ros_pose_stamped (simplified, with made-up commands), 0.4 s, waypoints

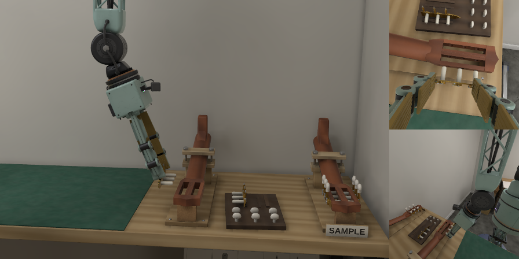R 400 471 129, 38 0 -93, 0 -100 0, 74. Camera 632 -880 513, -10 97 -20, 99 10 1
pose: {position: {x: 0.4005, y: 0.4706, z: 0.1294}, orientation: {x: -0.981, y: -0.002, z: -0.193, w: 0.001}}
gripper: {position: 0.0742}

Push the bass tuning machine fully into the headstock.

pose: {position: {x: 0.3951, y: 0.4685, z: 0.0995}, orientation: {x: -0.982, y: -0.001, z: -0.188, w: -0.002}}
gripper: {position: 0.0646}
